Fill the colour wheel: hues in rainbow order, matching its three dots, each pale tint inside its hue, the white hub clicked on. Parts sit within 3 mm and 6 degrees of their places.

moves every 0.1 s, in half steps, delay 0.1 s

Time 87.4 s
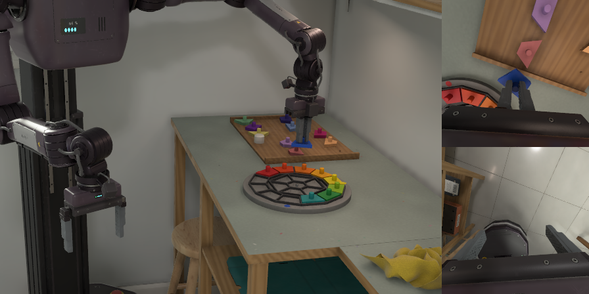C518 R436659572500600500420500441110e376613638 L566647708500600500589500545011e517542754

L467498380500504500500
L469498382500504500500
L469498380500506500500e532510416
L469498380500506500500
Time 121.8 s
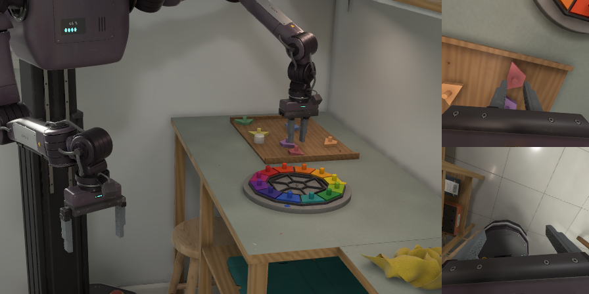C518 R436659572500600500420500441110e376613638 L565652727500600500406500466028e513538759

hold
L498512500
L500526500
L500526500
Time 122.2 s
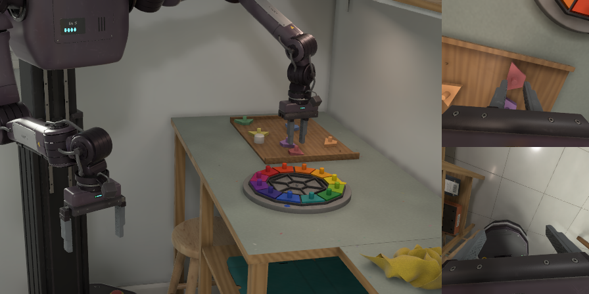C518 R436659572500600500420500441110e376613638 L565654727500600500406500466028e514539758

L500518500
L498510500
L498506502500500498472
hold
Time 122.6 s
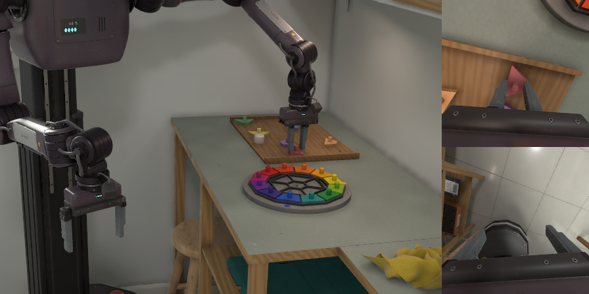C518 R436659572500600500420500441110e376613638 L565659727500600500406500466028e515541756

hold
hold
hold
hold
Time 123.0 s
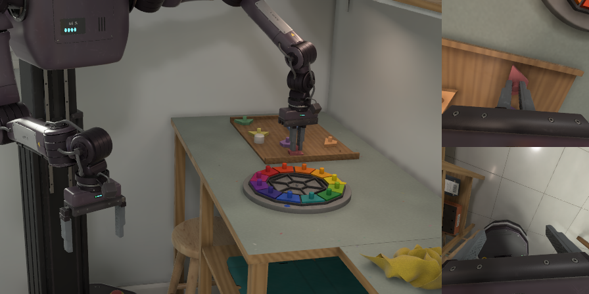C518 R436659572500600500420500441110e376613638 L565659727500600500406500466012e515541756

L498494500
L498474500500498500500
L496454497498492500500
L491448484498470500500
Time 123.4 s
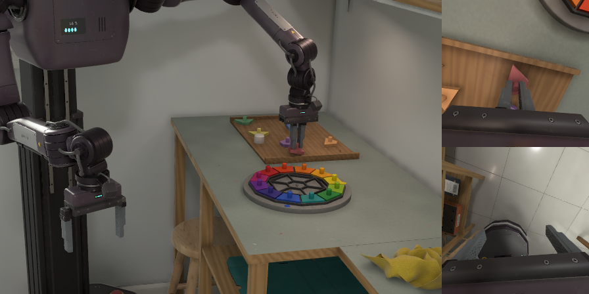C518 R436659572500600500420500441110e376613638 L565655727500600500406500465012e515540757

L486454465500448500500
L482468444502432500500
L479484429502424502500
L478494421500420500500
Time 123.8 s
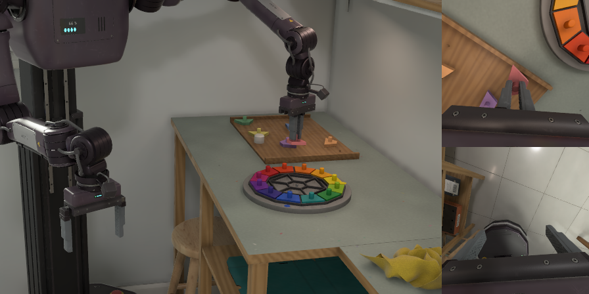C518 R436659572500600500420500441110e376613638 L562647717500600500430500429012e513538759

L477498418500420500500
L474498420500420500500
L474496420500420500500
L476498422500418500500e526522458
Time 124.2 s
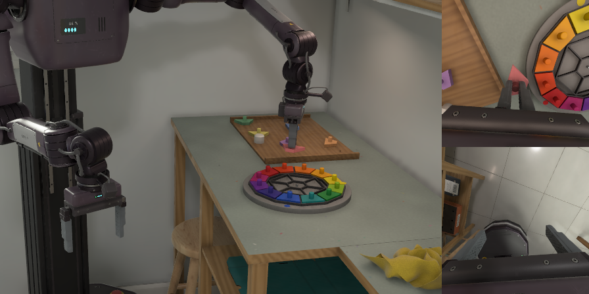C518 R436659572500600500420500441110e376613638 L557647699500600500484500401012e517543753

L476498420500418500500
L478496421500420498500
L475500424502422500500
L478502431500430500500
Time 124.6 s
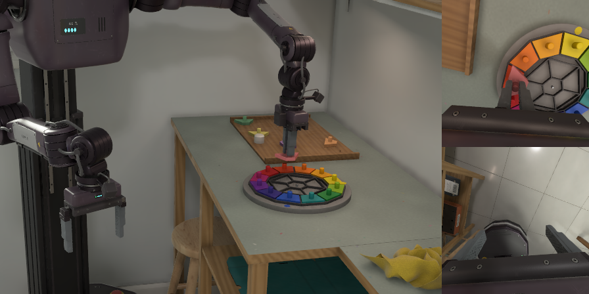C518 R436659572500600500420500441110e376614638 L552647681500600500544500410012e522547743

L481504439500438500500
L484512452500450500500
L486520465500464500500
L491526482500482498500
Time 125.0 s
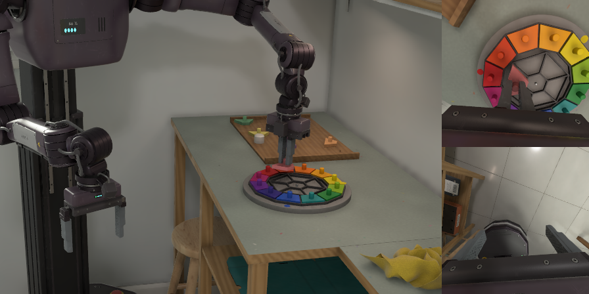C518 R436659572500600500420500441110e376614638 L549649669499600500578501437012e525552734

L496528497
L498516502498500500500
hold
hold
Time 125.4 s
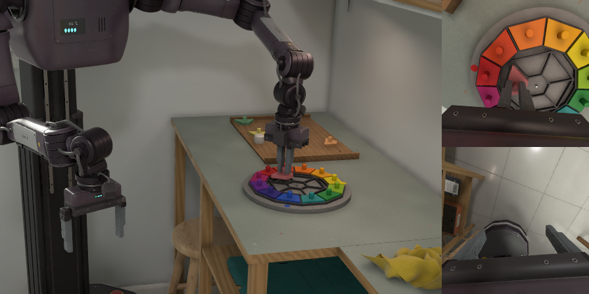C518 R436659572500600500420500441110e376614638 L549654667500600500581500441012e525555731

L498502502
L498508502500498500500
L498510502
L498510502
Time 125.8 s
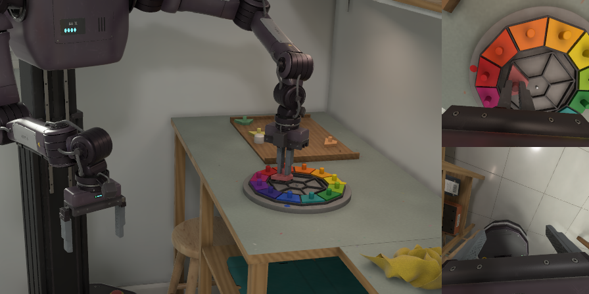C518 R436659572500600500420500441110e376614638 L549655667500600500581500442012e525555731

L496508501
L498508502
L498502500
hold
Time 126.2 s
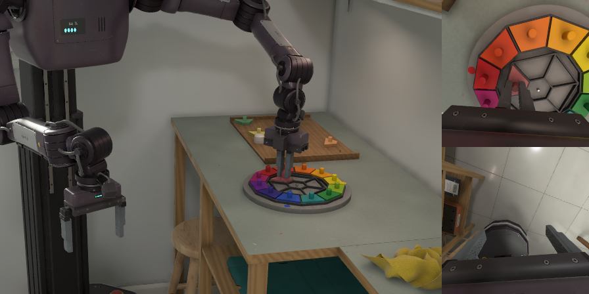C518 R436659572500600500420500441110e376614638 L549657667500600500581500442012e525556730

hold
L498500500500500500517
hold
hold
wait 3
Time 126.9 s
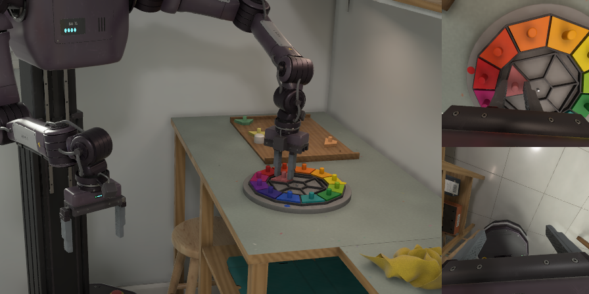C518 R436659572500600500420500441110e376614638 L549658667500600500581500442029e525556730

L497484504
L499462504500500498500
L509454520502500498500
L525462549505500497500
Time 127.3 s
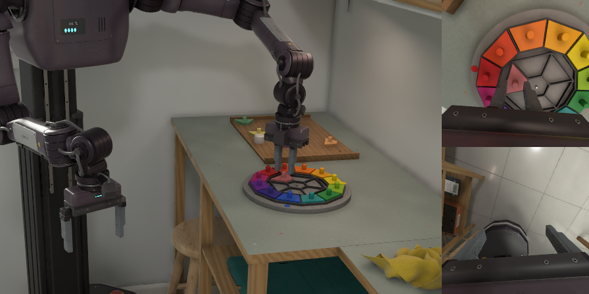C518 R436659572500600500420500441110e376614638 L549653668500600500581500442029e525555731

L539478576505500497500
L550490595505500497500
L554496602507500495500
L554498604507500495500
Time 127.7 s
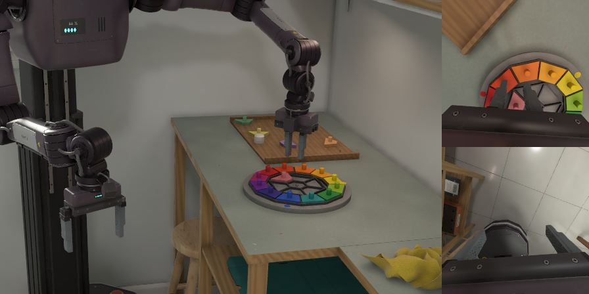C518 R436659572500600500420500441110e376614638 L559649686503600504581500442029e523550740

L554498604507500495500
L556498604507500493500
L556496604507500495500
L554496602505500495500
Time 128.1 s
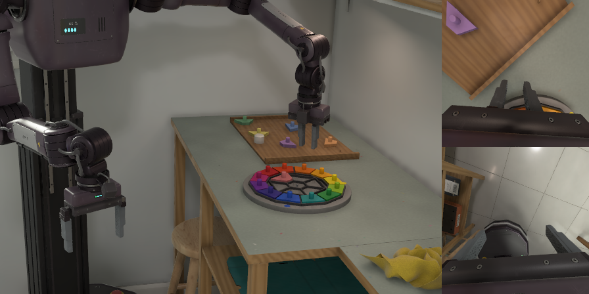C518 R436659572500600500420500441110e376614638 L572649709507599510581500442029e520546748

L554498602505500495500
L554498602505500497500
L548498594505500497500
L544498583
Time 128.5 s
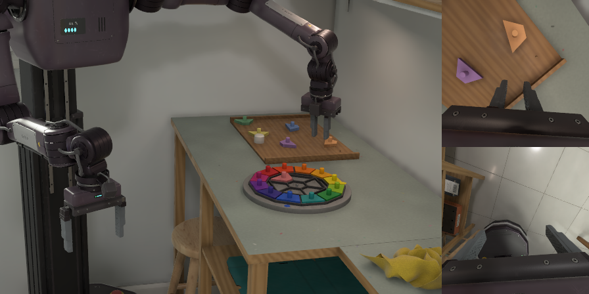C518 R436659572500600500420500441110e376614638 L585649732509599513581501442029e519545750

L536500570
L530504558
L523508543500500498500
L513512529e508512477
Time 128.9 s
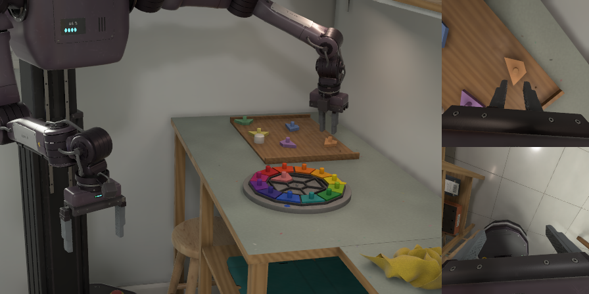C518 R436659572500600500420500441110e376614638 L593650747509599514581500442029e520548747

L505512515
hold
hold
hold
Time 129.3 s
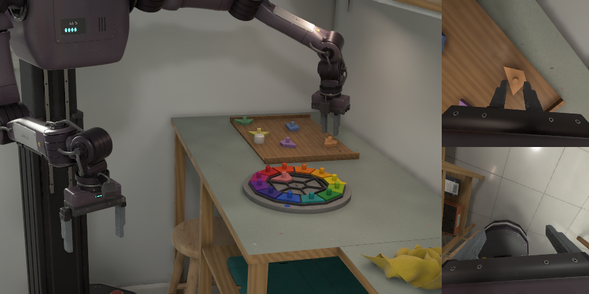C518 R436659572500600500420500441110e376613638 L595652749510599514581500442029e521550744

L498510502
L502524502
L502524502
L499518504
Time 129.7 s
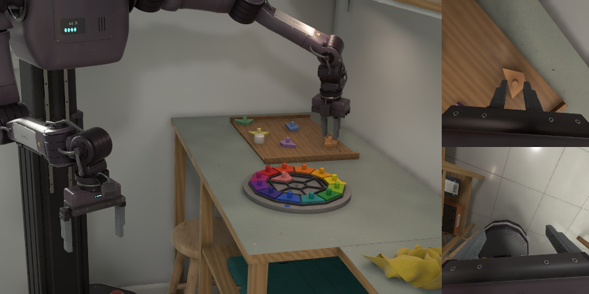C518 R436659572500600500420500441110e376613638 L596656750510599514581500442029e522552742

L498510502
L496504501500500498471
hold
L496498501
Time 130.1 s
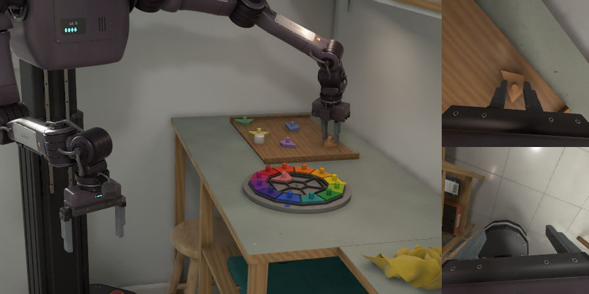C518 R436659572500600500420500441110e376613638 L596659750510598514581500442029e522554740

hold
hold
hold
hold
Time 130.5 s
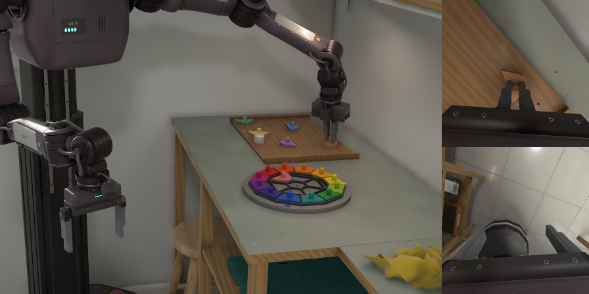C518 R436659572500600500420500441110e376613638 L596659750510598514581500442011e522554741

hold
L496494499
L496474499
L493450495
L481444472500504502500
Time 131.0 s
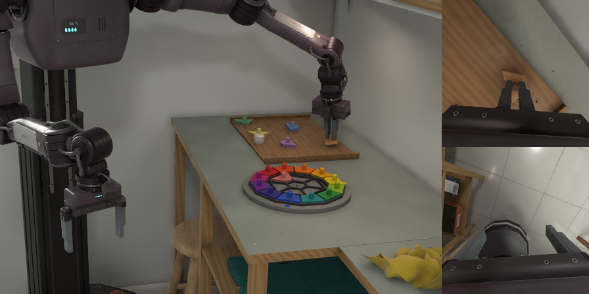C518 R436659572500600500420500441110e376613638 L596655750511598514581500442011e522552742

L468452441500508502500
L459470415500518500500
L452488396500528500500
L449498389500540500500
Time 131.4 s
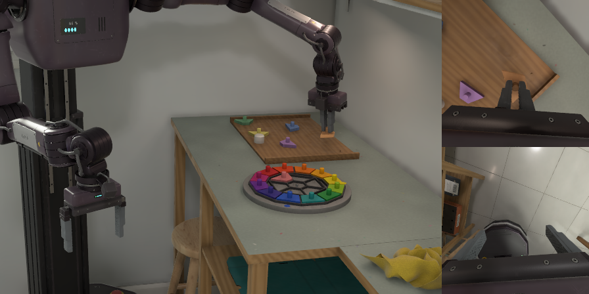C518 R436659572500600500420500441110e376613638 L589647735512598513575500433011e519545750

L448498387500552500500
L449498389500564500500
L449498389498572502500
L451498391498576502500
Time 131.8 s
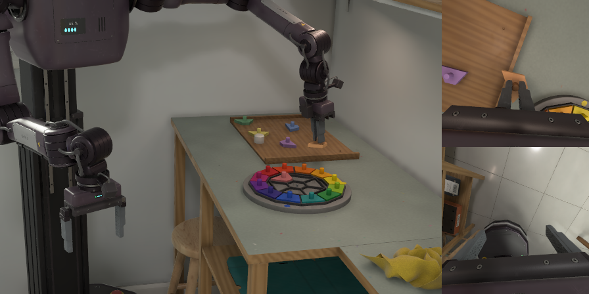C518 R436659572500600500420500441110e376613638 L578647710516598507539500408011e519544751

L452498398500580500500
L455498402500580500500
L457498404498578500500
L459500413498570500500
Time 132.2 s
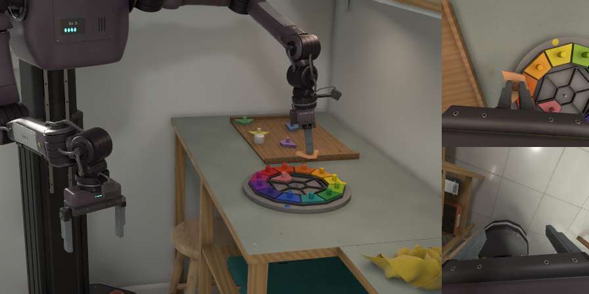C518 R436659572500600500420500441110e376613638 L568647687517599497479500402011e520546747

L463504424500560500500e514512466
L471512440500548500500e515510464
L478520455500534500500
L488526479500518500500
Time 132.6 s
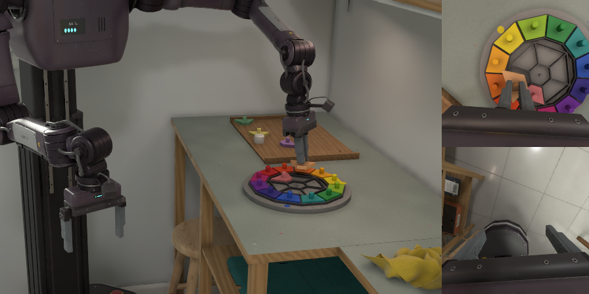C518 R436659572500600500420500441110e376614638 L561649671514599490440500420011e523548740

L495528495
L498516502
hold
L498498502
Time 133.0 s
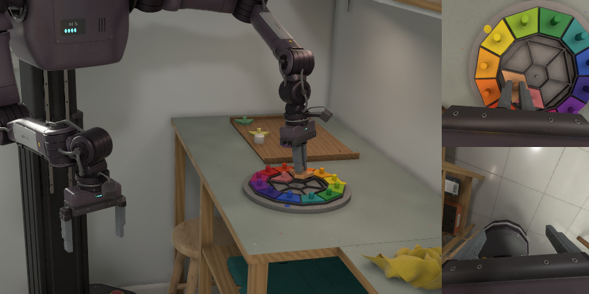C518 R436659572500600500420500441110e376614638 L560654669513599489437500423011e524551737

hold
hold
L498502502
L498506502
L498508502
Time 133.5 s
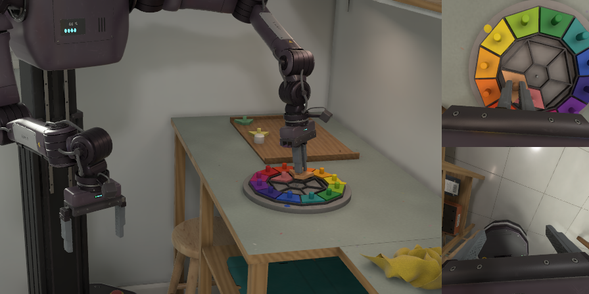C518 R436659572500600500420500441110e376614638 L560655670513599489437500423011e524551737

L498508502
L498508502
L498506500
hold
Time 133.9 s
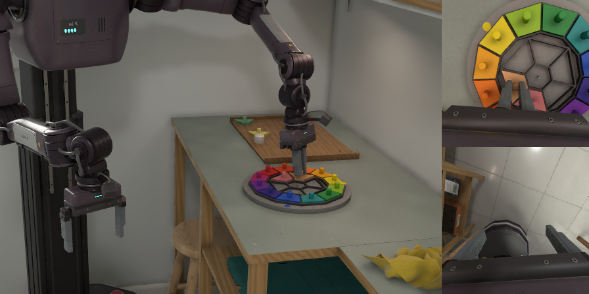C518 R436659572500600500420500441110e376614638 L561657670513599489437500423011e524552737

hold
L498500500500502500517
hold
hold
hold
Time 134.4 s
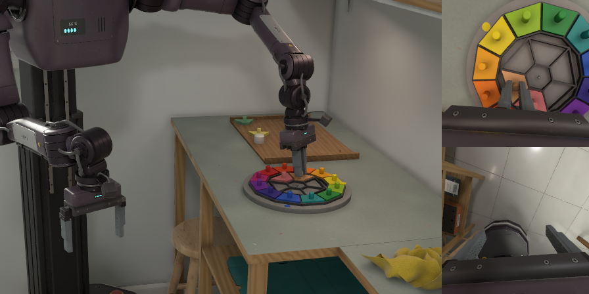C518 R436659572500600500420500441110e376614638 L561657670513599489436500423012e524552737

hold
hold
L496492501
L495474505500498500500
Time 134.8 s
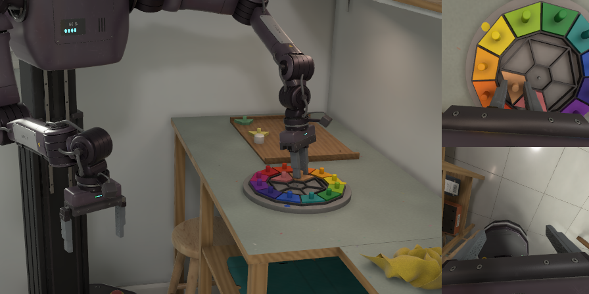C518 R436659572500600500420500441110e376614638 L561657670513599489436500423028e524552736

L495456513500496500500
L490458545502490502500
L479472581503486505500
L476486607503482505500
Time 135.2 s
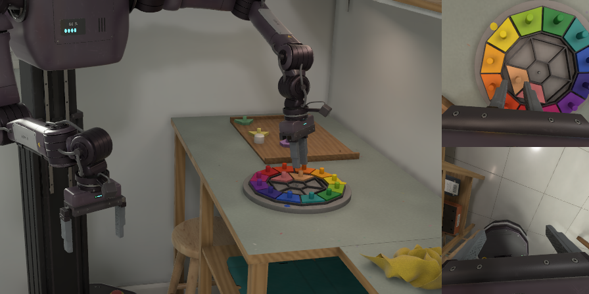C518 R436659572500600500420500441110e376614638 L560650674513599490439500421028e523548742

L474494619503480505500
L471498621503478505500
L471498621503478505500
L470498620503480507500
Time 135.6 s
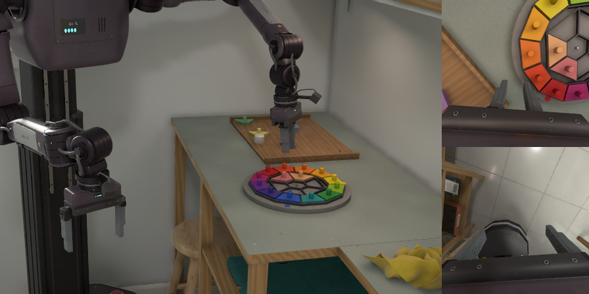C518 R436659572500600500420500441110e376614638 L554649700511599494452500412028e514540758

L471498621503480507500
L471500623501480506500e452466542
L471498621501480504500e453468536
L471498621501480504500e458470527
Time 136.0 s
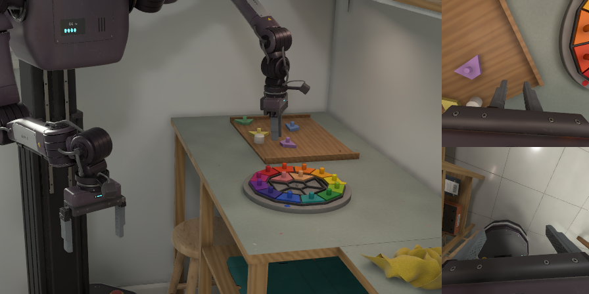C518 R436659572500600500420500441110e376614638 L548649727506600497466500406028e503530768

L472498619503480507500e463474522
L476498607501480506500e468482518
L478500596501484504500
L481502580502486502500
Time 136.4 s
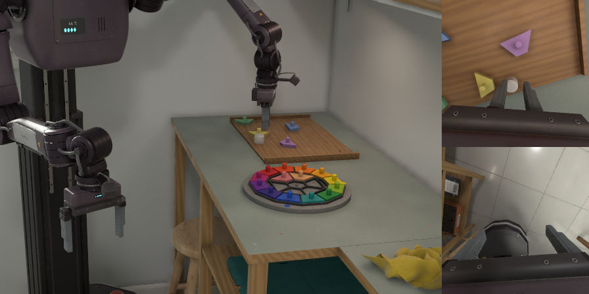C518 R436659572500600500420500441110e376613638 L543649753502600499482500402028e494524774

L484506566502488502500
L488512544500492502500
L491516527500496502500
L495510513
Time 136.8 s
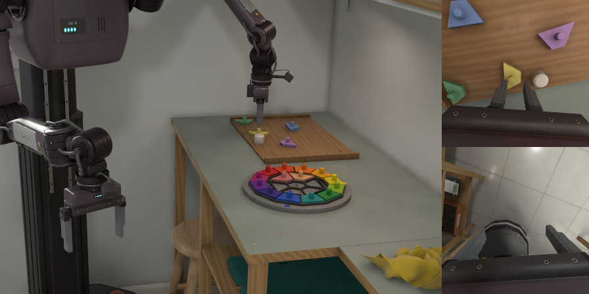C518 R436659572500600500420500441110e376613637 L540651767500600500490500400028e492522775

hold
hold
hold
L500512500
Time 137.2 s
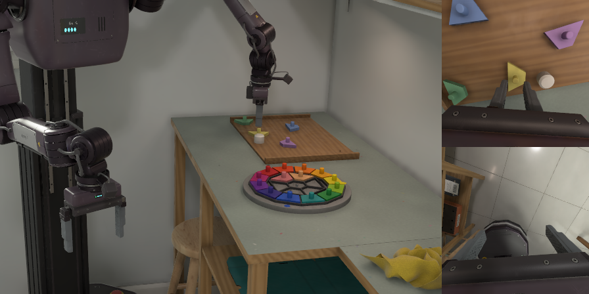C518 R436659572500600500420500441110e376613637 L540652769500600500491500400028e493523775

L500524498
L500524498
L498518500
L498512502
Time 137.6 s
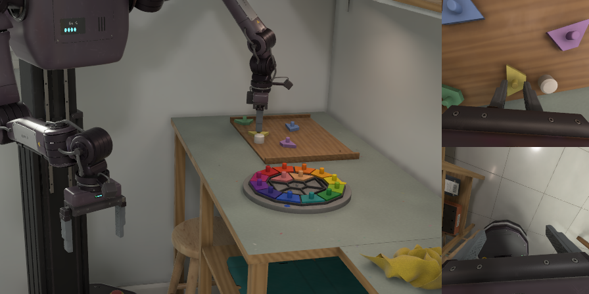C518 R436659572500600500420500441110e376613637 L540657769500600500491500400028e495525774

L498506502500500498472
L498502500
L498498500500500500500
L498498500
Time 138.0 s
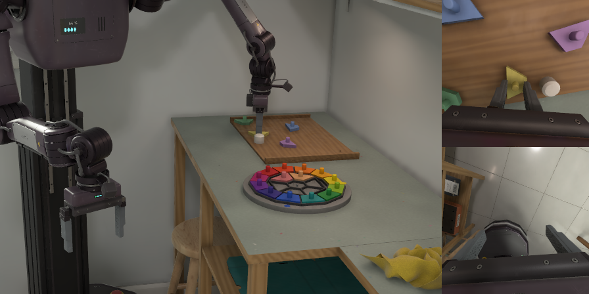C518 R436659572500600500420500441110e376613637 L540659769500600500491500400028e496526773

hold
hold
L496496499
L496476499
L498454498500504500500e475482512
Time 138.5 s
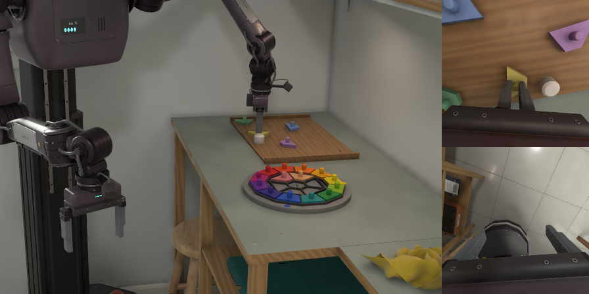C518 R436659572500600500420500441110e376613637 L540658769500600500491500400011e496526773

L505446474500514500500
L512452445500524500500
L519470418500532500500
L525488397500538500500
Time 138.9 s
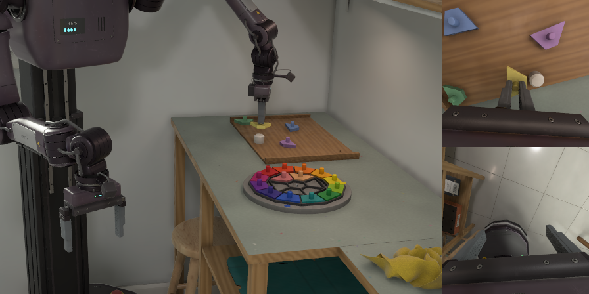C518 R436659572500600500420500441110e376614637 L542648763500600500481500402011e492522775

L527498389500540500500
L527500389500538500500e548538472
L527498389500538500500e549542468
L527496387500538500500e552546461
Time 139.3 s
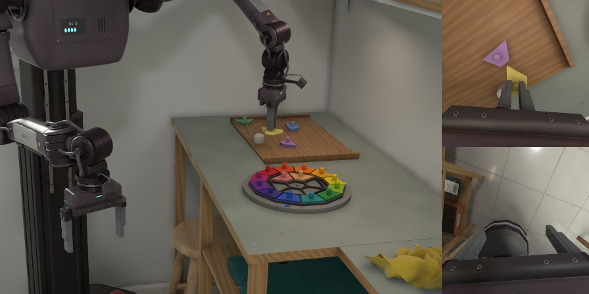C518 R436659572500600500420500441110e376613637 L548647739500600500453500412011e501527769

L527498389500540500500e551550457
L529498387500540500500
L527498389500538500500
L527498387500538498500
